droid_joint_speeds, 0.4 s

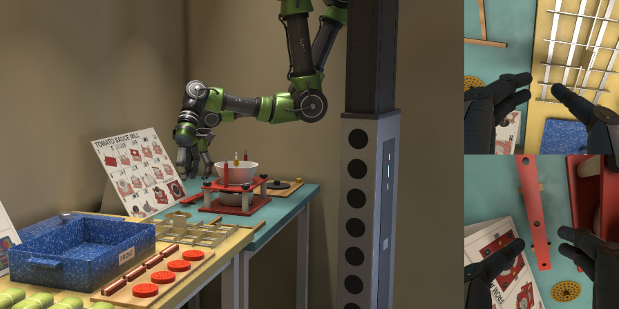R joints -35 14 69 -23 -54 -139, 519 47 98, -6 -1 -100, -100 -5 6, 40, tips 0 -29 146, 12 28 147, -12 28 146. L joints 37 -17 118 -36 -83 -117, 282 454 192, 0 0 -100, -21 98 0, 23, tips 0 20 145, 12 -20 146, -12 -20 146. Torso joints 814. Base. Camera -736 1902 536, 51 -85 -16, -86 -51 0

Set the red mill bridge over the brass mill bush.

[0.01, 0.04, -0.18, -0.03, 0.16, 0.00, 0.69, 0.000, 0.000, 0.000, 0.000, 0.000, 0.000, 0.000, 0.000, 0.000, 0.00, 0.00, 0.00, 0.00, 0.00, 0.00, 0.82, 0.000, 0.000, 0.000, 0.000, 0.000, 0.000, 0.000, 0.000, 0.000, 0.000, 0.000, 0.000, 0.000]
